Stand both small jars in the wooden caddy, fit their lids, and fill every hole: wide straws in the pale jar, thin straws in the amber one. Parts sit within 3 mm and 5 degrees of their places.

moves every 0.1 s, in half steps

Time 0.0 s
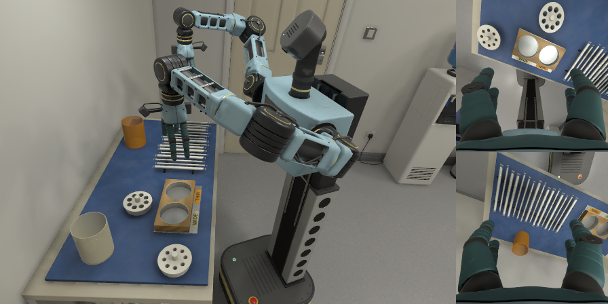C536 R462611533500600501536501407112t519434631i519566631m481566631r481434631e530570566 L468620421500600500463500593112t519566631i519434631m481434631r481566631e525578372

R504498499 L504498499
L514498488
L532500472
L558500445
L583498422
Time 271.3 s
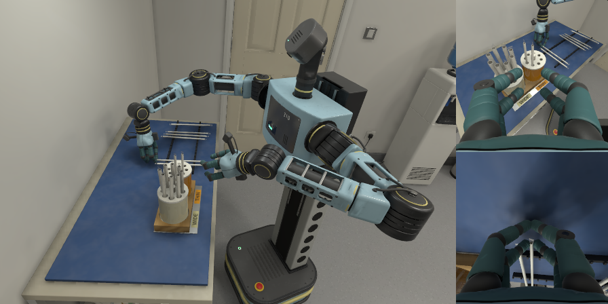C536 R428692493516598491500509600000t518492631i519505631m481509631r481489631e477622545 L496635415435553555565500576027t519521631i519478631m481478631r481522631e601609352

R501438499496494507500
R506416494490484519500
R513398490484474529500t500502499i500495498e518456556
R518388484478466537500
R521384481475464540500
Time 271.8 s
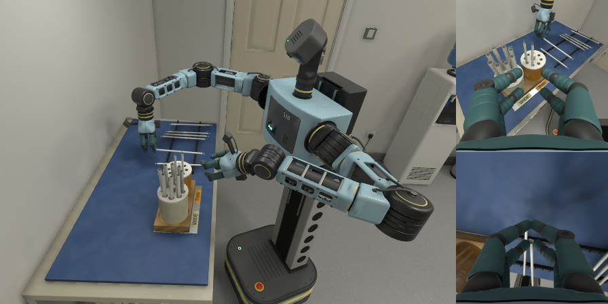C536 R429674491502599484486516598000t518492631i519505631m481509631r481489631e480615555 L496635415435553555565500576027t519521631i519478631m481478631r481522631e601610352

R519382480474462542500i500496498
R519382480474462542500
R521384478474462542500
R521388476475462540500
R524392473475462540500e526486536
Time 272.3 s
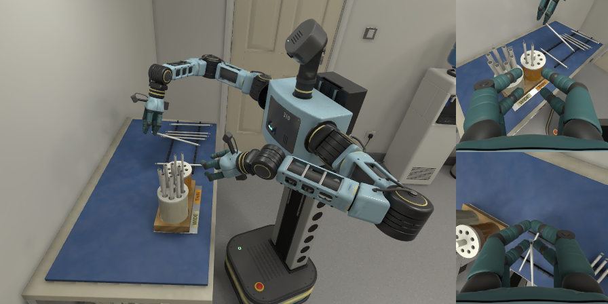C536 R432649485479591464453523585000t518492631i519505631m481509631r481489631e487611567 L496635415435553555565500576027t519521631i519478631m481478631r481522631e600610352

R525398468474462542500e525488532
R529402464473464540500e525492532
R532406458470464540500
R534406450468464539500
R538410443465464539500t500502499
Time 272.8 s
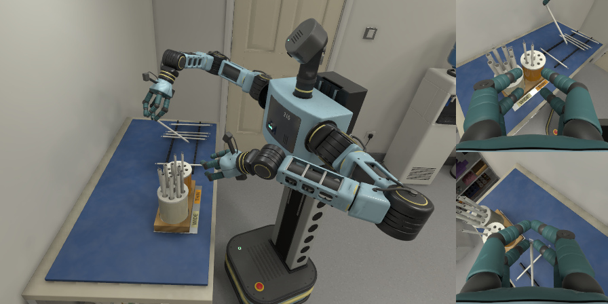C536 R437627476466572440426519564000t518492631i519505631m481509631r481489631e492609573 L496635415435553555565500576027t519521631i519478631m481478631r481522631e600609352

R543414436464464537500
R545422433463466536500
R545430430463466536500
R545438430463464536500
R543446433464464537500
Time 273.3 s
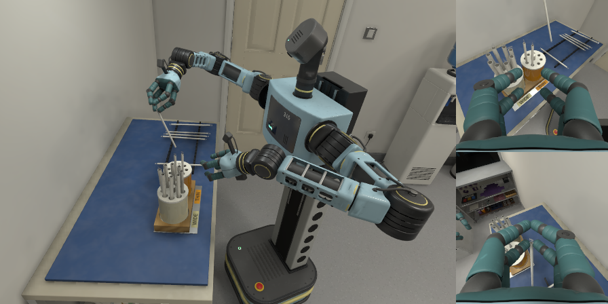C536 R446610461469544416408508538000t518492631i519505631m481509631r481489631e492611573 L496635415435553555565500576027t519521631i519478631m481478631r481522631e600609352

R541452431464464535500e486508483
R544456428467464529500
R545466424471464516500i500497498
R545482421477462503500
R537500433483464495500
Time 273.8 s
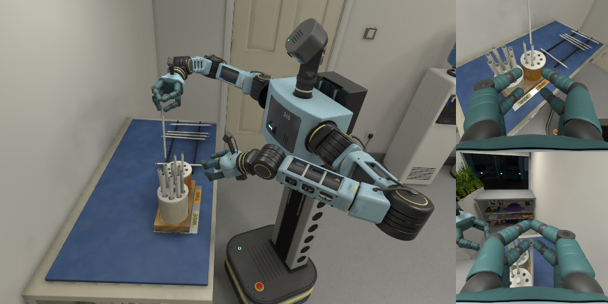C536 R456601445488519403401496512000t518492631i519505631m481509631r481489631e487613567 L496635415435553555565500576027t519521631i519478631m481478631r481522631e600609352

R526514453490474493500
R515518476494484494500
hold
R506504500
hold
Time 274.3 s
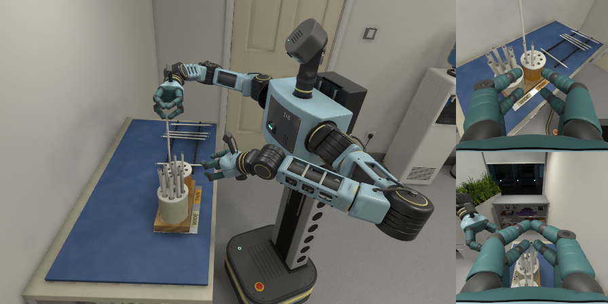C536 R459603438501515401400500499000t518492631i519505631m481509631r481489631e483618561 L496635415435553555565500576027t519521631i519478631m481478631r481522631e600609352

hold
R500504497
R497506494
R497510494500502497500
R499512499
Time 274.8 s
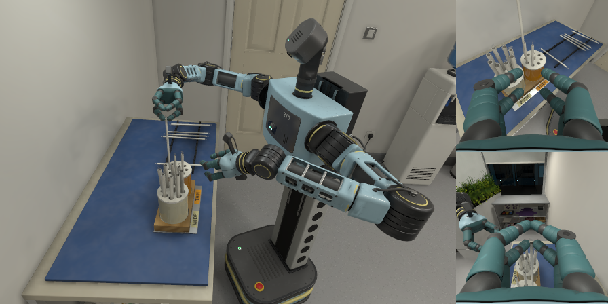C536 R458605437500515401400501500000t518492631i519505631m481509631r481489631e483618561 L496635415435553555565500576027t519521631i519478631m481478631r481522631e600609352

R501518501
R503524503
R503540503
R503556503
R501578501
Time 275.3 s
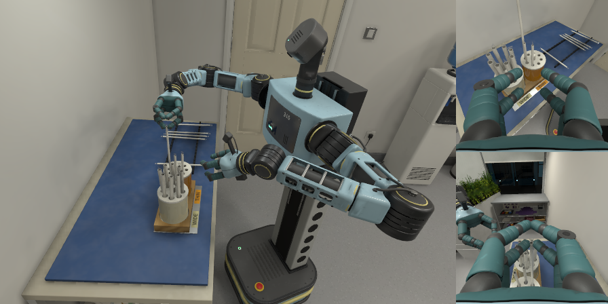C536 R458613437500515401400501500000t518492631i519505631m481509631r481489631e484621562 L496635415435553555565500576027t519521631i519478631m481478631r481522631e600609352

R503592503
R504600501e510546507
R504596501e509540503
R503582503
R503562503
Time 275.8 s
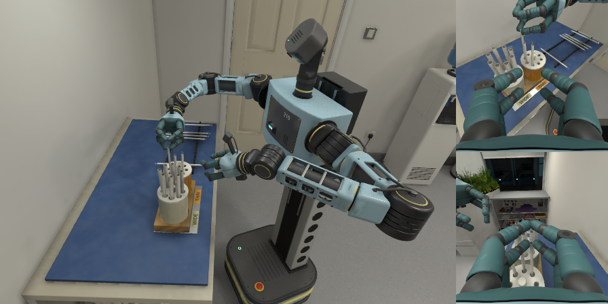C536 R459633438500515401400501500000t518492631i519505631m481509631r481489631e486630563 L496635415435553555565500576027t519521631i519478631m481478631r481522631e600609352

R501536501
hold
hold
hold
Rm500495499
Rt500499500i500500499m500498499r500503499
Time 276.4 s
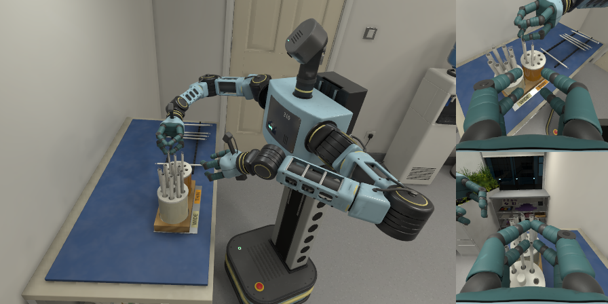C536 R459636437500515401400502500000t518492631i519505631m481509631r481489631e486633563 L496635415435553555565500576027t519521631i519478631m481478631r481522631e600609352

Rt500495500i500506500m500502500r500499500
Rt500493500i500510500m500505500r500497500
Rm500505500r500497500
hold
R501498504
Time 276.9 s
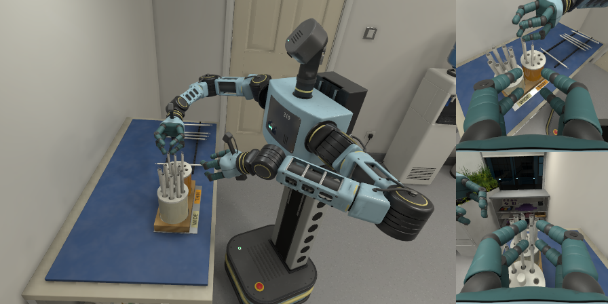C536 R459636437500515401400501500013t519485631i519514631m481514631r481486631e486633563 L496635415435553555565500576027t519521631i519478631m481478631r481522631e600609352

R500496520501500499500
R498498537504502496500t500501500i500499500
R490510551514510486500
R480526556522516474500
R473540557532522464500
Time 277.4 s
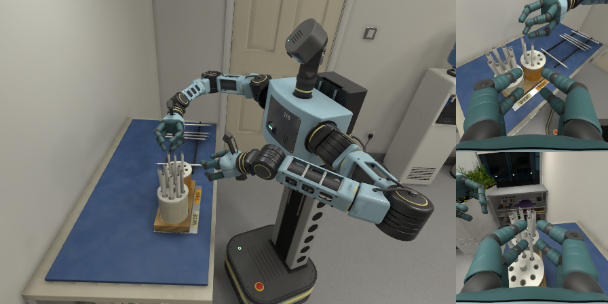C536 R457638445497522402401509505012t519486631i519514631m481514631r481486631e489629569 L496635415435553555565500576027t519521631i519478631m481478631r481522631e600609352

R469546559536524460500
R469548559537526458500
R467550560539526457500
R467550557539528457500
R469550553539528460500
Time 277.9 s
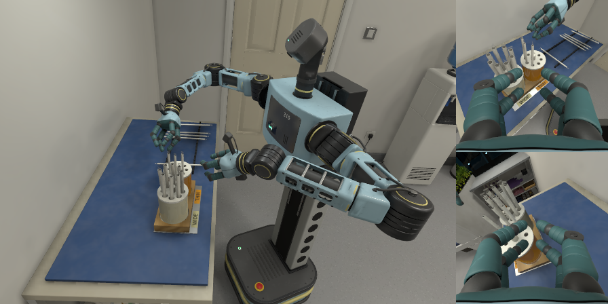C536 R450649458491548413411535529012t519486631i519514631m481514631r481486631e491622573 L496635415435553555565500576027t519521631i519478631m481478631r481522631e600609352

R470548549537530461500
R471546544536534463500e487482485
R471546542536536463500e484480482
R473546540536536463500
R470550543536536463500
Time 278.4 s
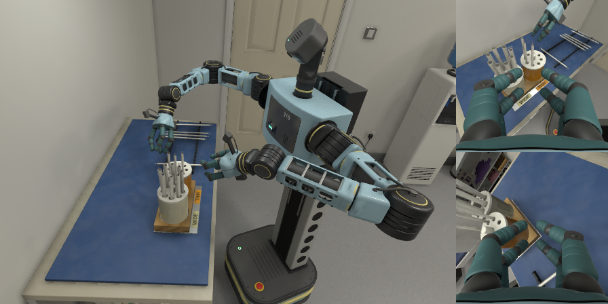C536 R443660468490572431434547559012t519486631i519514631m481514631r481486631e489619570 L496635415435553555565500576027t519521631i519478631m481478631r481522631e600609352

R470552543536536463500
R468556544537536464500
R470556546537536464500
R473552543540534467500
R475548537540534469500
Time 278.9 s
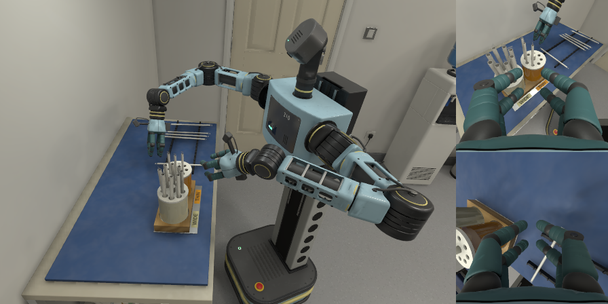C536 R436673478498589455466542585012t519486631i519514631m481514631r481486631e484618563 L496635415435553555565500576027t519521631i519478631m481478631r481522631e600609352

R475546534543534472500
R478546534543534472500
R478544534541532475500
R481542531536530477500
R485534524528522482500
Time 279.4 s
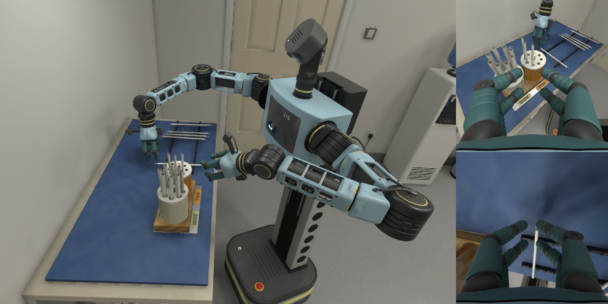C536 R431683486511598483496518598012t519486631i519514631m481514631r481486631e479619550 L496635415435553555565500576027t519521631i519478631m481478631r481522631e600609352

R490524519520516488500
R495512511511508494500
hold
hold
hold
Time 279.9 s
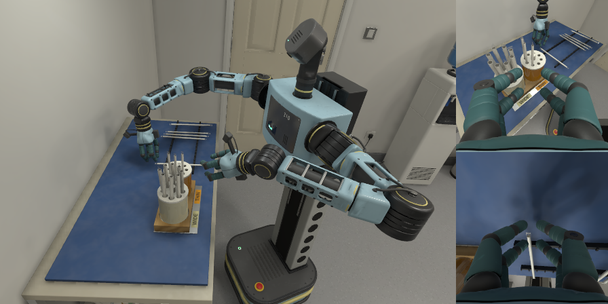C536 R430686489516598491504509600012t519486631i519514631m481514631r481486631e477620545 L496635415435553555565500576027t519521631i519478631m481478631r481522631e601609352

R506510494501496501500
R508520489500492500500
R508522489
R505518491500496500500
R504512496
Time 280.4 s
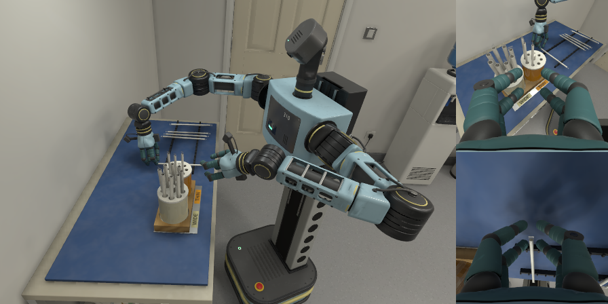C536 R431690487516598492500508600012t519486631i519514631m481514631r481486631e477621543 L496635415435553555565500576027t519521631i519478631m481478631r481522631e601609352

R504510499
R504510501
R504510501
hold
hold
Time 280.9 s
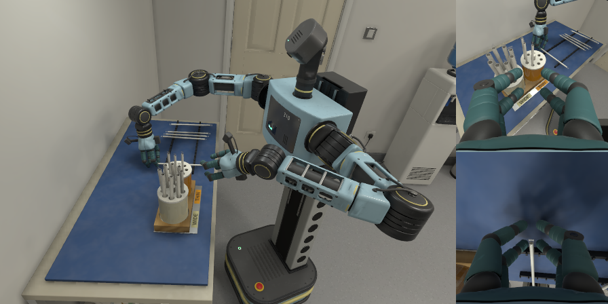C536 R431692487516598492500508600012t519486631i519514631m481514631r481486631e477622543 L496635415435553555565500576027t519521631i519478631m481478631r481522631e601609352

hold
hold
R501500501
Re500496497
Le496492501
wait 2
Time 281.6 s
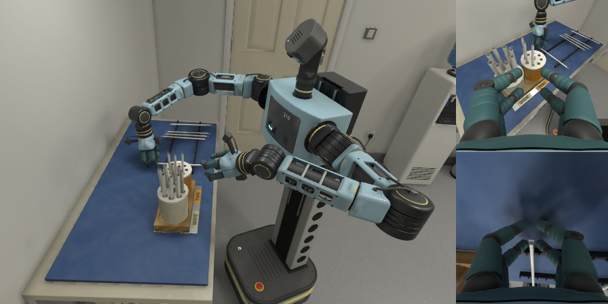C536 R431692487516598492500508600012t519486631i519514631m481514631r481486631e477621543 L496635415435553555565500576027t519521631i519478631m481478631r481522631e601609352

hold
hold
Rt500504501i500496501m500494500r500506500
hold
Rt500505500i500495500m500494500
Rt500506499i500494499m500499499r500501499
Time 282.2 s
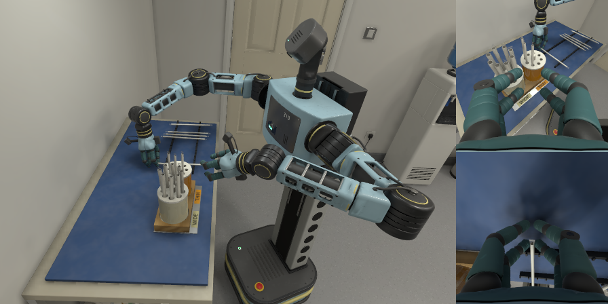C536 R431692487516598492500508600003t518490631i519510631m481511632r481489632e477621543 L496635415435553555565500576027t519521631i519478631m481478631r481522631e601609352

Rt500506499i500494499
Rt500502499i500497499m500494498r500506498
hold
hold
hold
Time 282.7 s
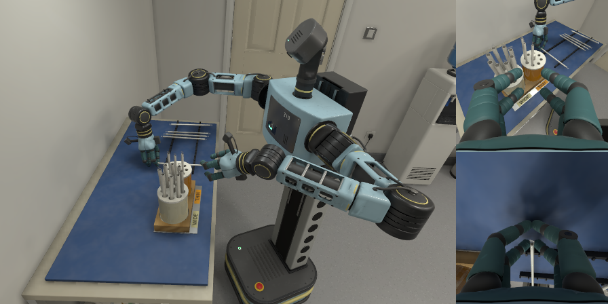C536 R431692487516598492500508600000t518493631i519507631m481510632r481490632e477621543 L496635415435553555565500576027t519521631i519478631m481478631r481522631e601609352

hold
R501476501
R503450500497498503500
R510420496490488510500
R521400490481478520500
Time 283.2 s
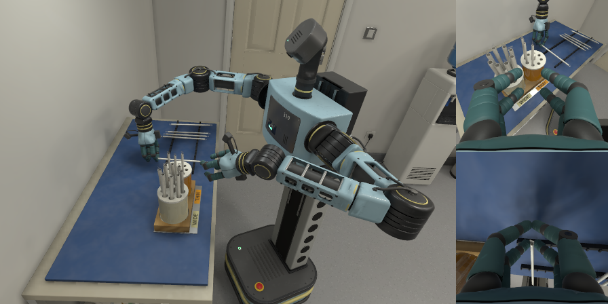C536 R432684486513599489496511599000t518493631i519507631m481509632r481490632e477618545 L495635415435553555565500576027t519521631i519478631m481478631r481522631e601609352

R532384484472468529500
R539376482467464532500
R542372479465462533500e531468569
R541372478465460533500
R541376475465460533500
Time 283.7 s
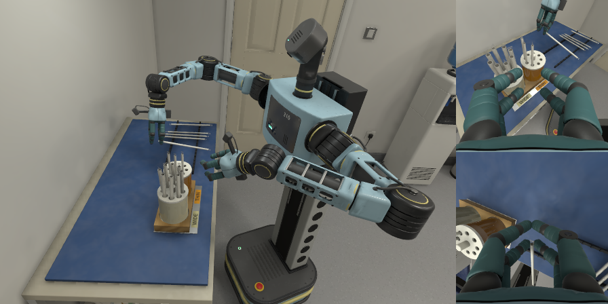C536 R439657481494594467465529589000t518493631i519507631m481509632r481490632e484611561 L496635415435553555565500576027t519521631i519478631m481478631r481522631e601609352

R541380475465460533500
R540382472464462535500
R540384469464462535500
R542388468464462535500
R542390465464464537500e522492526
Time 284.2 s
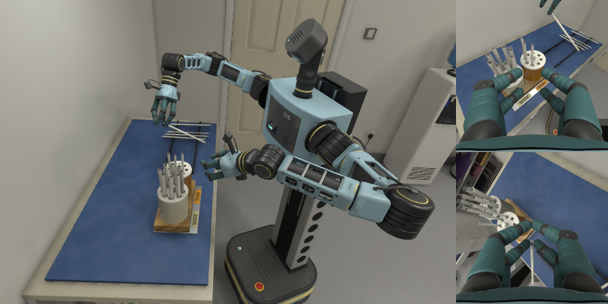C536 R447631474483579441434535566000t518493631i519507631m481509632r481490632e490610570 L496635415435553555565500576027t519521631i519478631m481478631r481522631e601608352

R542396462464464537500e517492519
R543402461463464536500e514496517
R542412460463464536500e512500514
R543424458463464536500
R547434451460464536500
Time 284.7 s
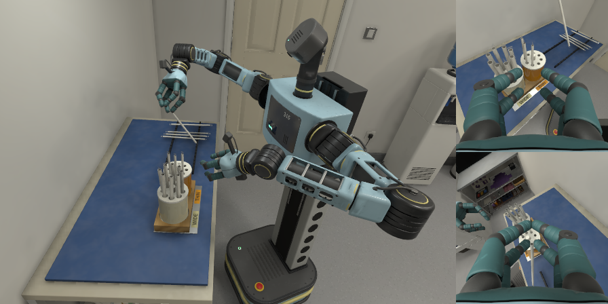C536 R456611464483555418411526536000t518493631i519507631m481509632r481490632e493609574 L496635415435553555565500576027t519521631i519478631m481478631r481522631e600608352

R554442441460466536500
R559454432458466535500
R564468428458466532500
R561480431460468531500
R554488438464472526500
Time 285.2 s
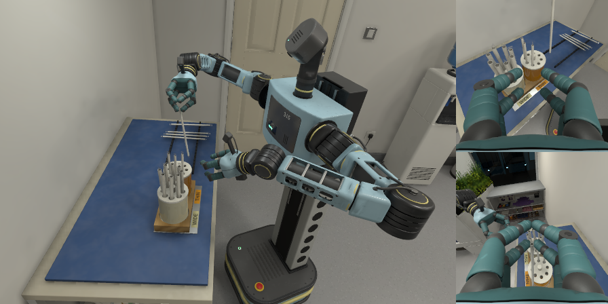C536 R468602449495526404401508508000t518493631i519507631m481509632r481490632e491612572 L496635415435553555565500576027t519521631i519478631m481478631r481522631e600608352

R539498454474480519500
R526508473483488512500
R514510488492494506500
R507506496
hold
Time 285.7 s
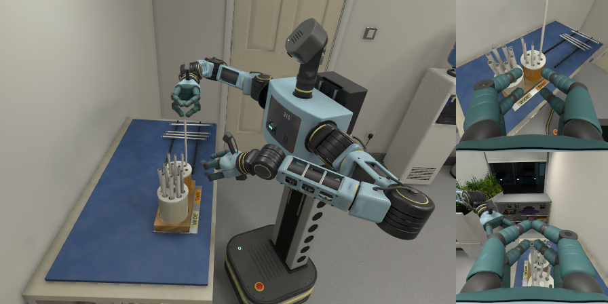C536 R472603444500516401400501500000t518493631i519507631m481509632r481490632e489615570 L496635415435553555565500576027t519521631i519478631m481478631r481522631e600608352

hold
hold
R506500500500500503500
R510504498500500506500
R510508498
R506512500
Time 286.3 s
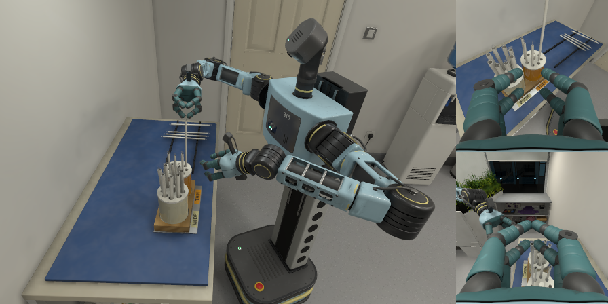C536 R473604443500516401400499500000t518493631i519507631m481509632r481490632e489615570 L496635415435553555565500576027t519521631i519478631m481478631r481522631e600608352

R503518500
R501526501
R501540501
R501556501
R501576501
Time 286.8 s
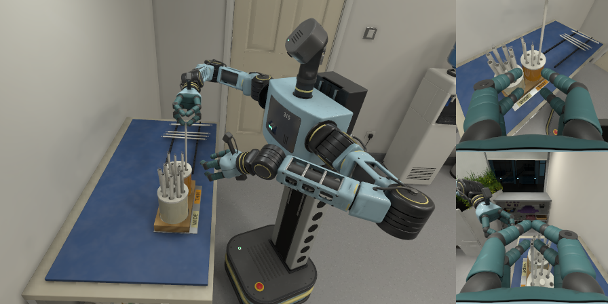C536 R473612443500516401400499500000t518493631i519507631m481509632r481490632e489618570 L496635415435553555565500576027t519521631i519478631m481478631r481522631e600608352

R501594501e507530510
R501600501e507532507
R499598501
R501580501
R501562501
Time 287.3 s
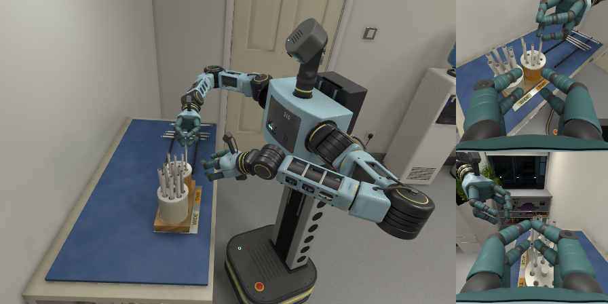C536 R473632443500516401400499500000t518493631i519507631m481509632r481490632e491625572 L496635415435553555565500576027t519521631i519478631m481478631r481522631e600608352

R501536501
hold
hold
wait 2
Rt500499500i500500499m500498499r500503499
Rt500496500i500504500m500501499r500499499
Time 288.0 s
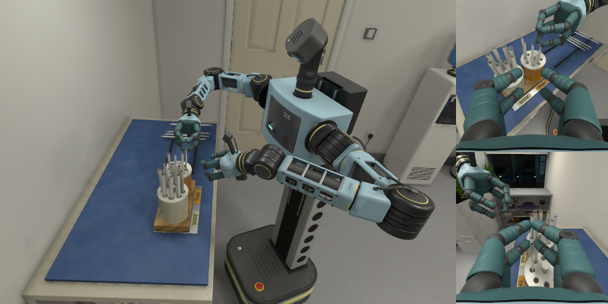C536 R473636443500516401400499500000t518492631i519507630m481510632r481490632e491627572 L496635415435553555565500576027t519521631i519478631m481478631r481522631e600608352

Rt500494500i500506500m500504499r500497499
Ri500506501r500497500
Rm500503500r500497500
R501498504
R499496521501502499500r500499500
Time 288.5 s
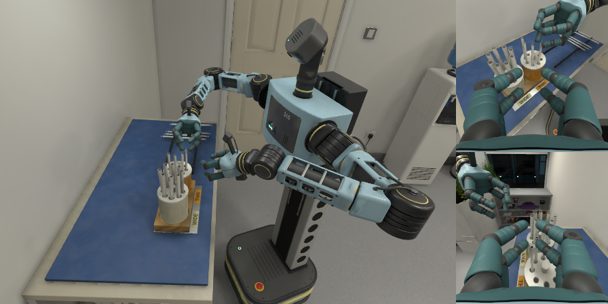C536 R473636444500516401400499500011t519487631i519513631m481513631r481486631e491627572 L496635415435553555565500576027t519521631i519478631m481478631r481522631e600608352

R495498543504504496500
R483510567515514487500
R469526581525522477500
R458538590535530470500
R452546596539532465500
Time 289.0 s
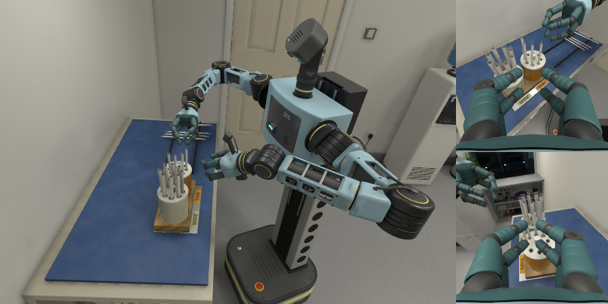C536 R467640459490532406402512514011t519487631i519514631m481514631r481486631e499622581 L496635415435553555565500576027t519521631i519478631m481478631r481522631e601608352

R450548599542534465500
R447548601542534465500
R447548601542534465500
R448550600542534465500
R451550597542536465500
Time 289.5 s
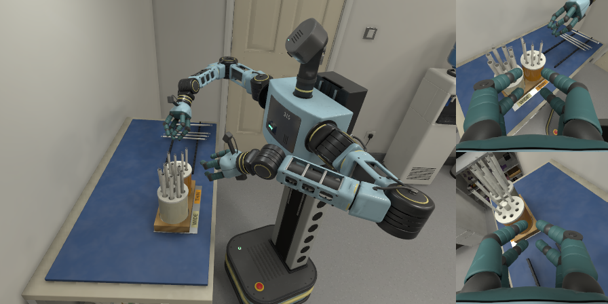C536 R456652481481561423414528543011t519487631i519514631m481514631r481486631e508618587 L496635415435553555565500576027t519521631i519478631m481478631r481522631e600608352

R454548594542538465500
R454548591542538465500
R454548591542538465500
R454548591540538467500
R454548591540538467500
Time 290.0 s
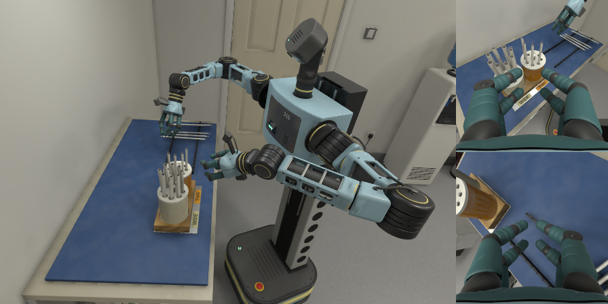C536 R446663502483585450439531573011t519487631i519514631m481514631r481486631e507618586 L496635415435553555565500576027t519521631i519478631m481478631r481522631e600608352

R452550590540538467500
R451552589540538467500
R452554587542538468500e454508464
R452556584542538468500e450506457
R453554580543538469500 L503500500
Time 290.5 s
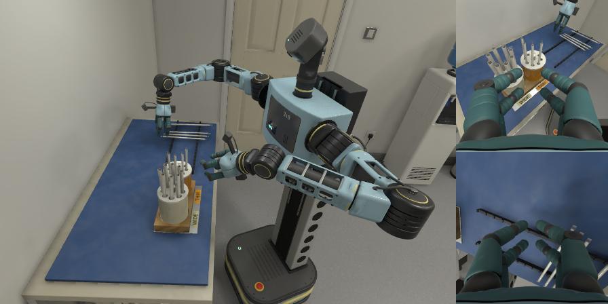C536 R435675522497598480470518594011t519487631i519514631m481514631r481486631e499620580 L496635415435553555565500576027t519521631i519478631m481478631r481522631e600608352

R455552576545538471500
R458550570542536474500
R462546563538532478500
R470536549529526484500
R479526533522518488500
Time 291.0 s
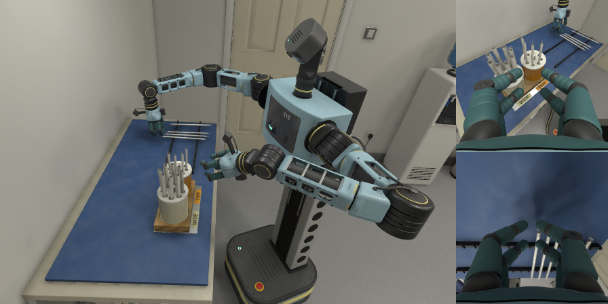C536 R427685537513599505496496600011t519487631i519514631m481514631r481486631e489623569 L495635415435553555565500576027t519521631i519478631m481478631r481522631e601609352

R489514517
hold
hold
hold
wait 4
R503500497
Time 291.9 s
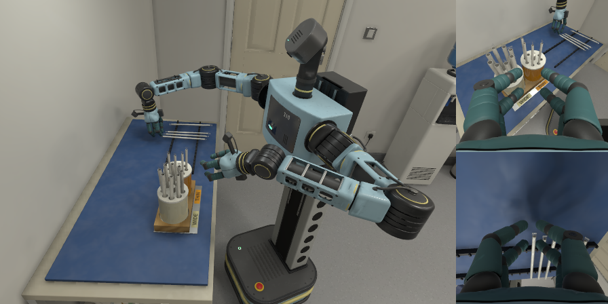C536 R426687538515598509498492600011t519487631i519514631m481514631r481486631e486624566 L496635415435553555565500576027t519521631i519478631m481478631r481522631e601609352

hold
hold
R503498500
hold
R503504506500502500500
R504514510500504500500
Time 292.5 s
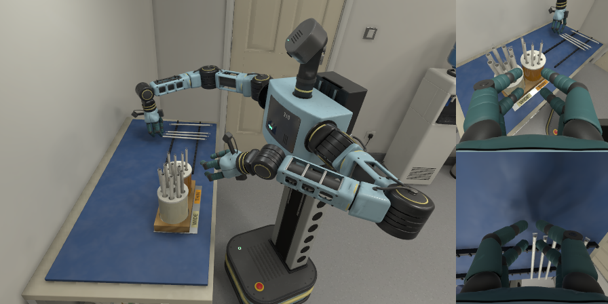C536 R426687538515598508498492600011t519487631i519514631m481514631r481486631e486624566 L496635415435553555565500576027t519521631i519478631m481478631r481522631e601609352

R507520513500506500500
R507518510
R504514507
R503510503
R504510501
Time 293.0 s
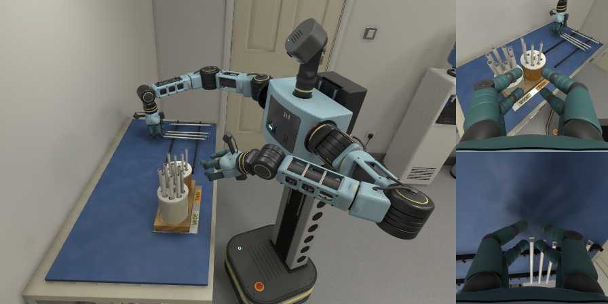C536 R427691540516598508501492600011t519487631i519514631m481514631r481486631e487625567 L496635415435553555565500576027t519521631i519478631m481478631r481522631e601609352

R504508501
R504508501
hold
hold
hold
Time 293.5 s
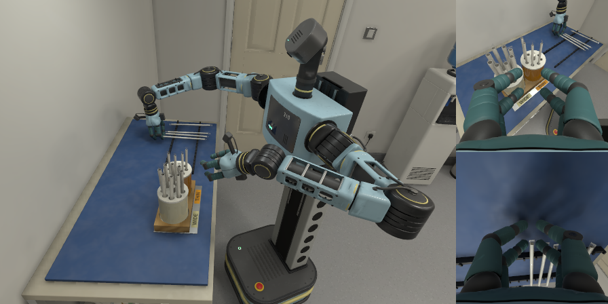C536 R427692540516598508501492600011t519487631i519514631m481514631r481486631e487625567 L496635415435553555565500576027t519521631i519478631m481478631r481522631e601609352

hold
Rt500504501i500495500m500495500r500506500
hold
Rt500504500i500494500m500495500r500506500
Rt500506500i500494500m500501500r500500499
Rt500502499i500498499m500497499r500503498
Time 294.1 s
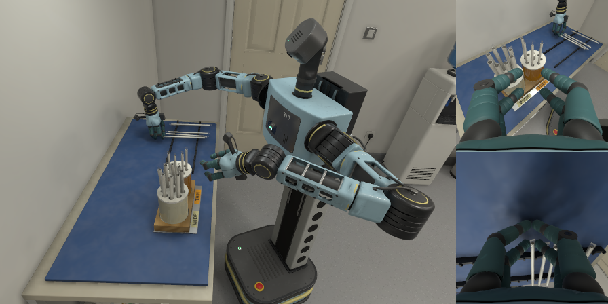C536 R427692540516598508501492600000t518493631i519507631m481512632r481489632e487625567 L496635415435553555565500576027t519521631i519478631m481478631r481522631e601609352

Rt500502499i500498498m500495498r500505498
Rt500502499i500497498m500494498r500507498
Rr500506499
hold
hold
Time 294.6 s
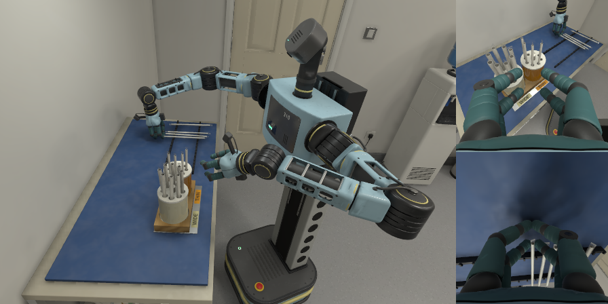C536 R427692540516598508501492600000t518493631i519507630m481511631r481491631e487625567 L496635415435553555565500576027t519521631i519478631m481478631r481522631e601609352

hold
hold
R501476499
R503450494500498503500
R511418477493488510500
R523398456486478517500
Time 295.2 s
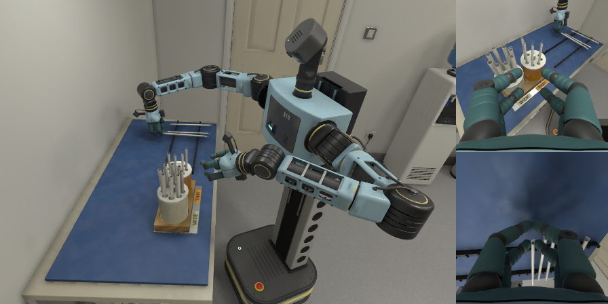C536 R427685539513599508499493600000t518493631i519507630m481511631r481492632e488623568 L495635415435553555565500576027t519521631i519478631m481478631r481522631e601609352

R533384440479468524500
R538376429477462530500e535466545
R542372424474458533500
R542370421474458533500
R542374421472456532500
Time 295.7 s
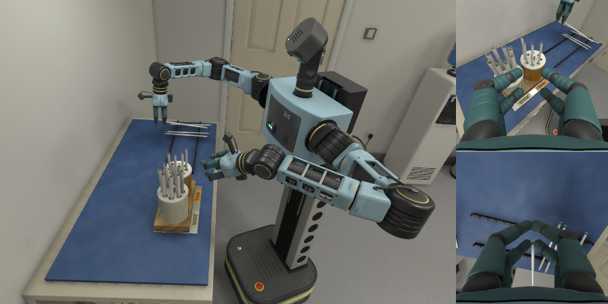C536 R434659523491599492472505596000t518493631i519507630m481511631r481492632e496617578 L496635415435553555565500576027t519521631i519478631m481478631r481522631e601608352

R539378419471456533500
R538380417468458533500
R538382414465460533500
R536386413464460532500
R535390409462460533500
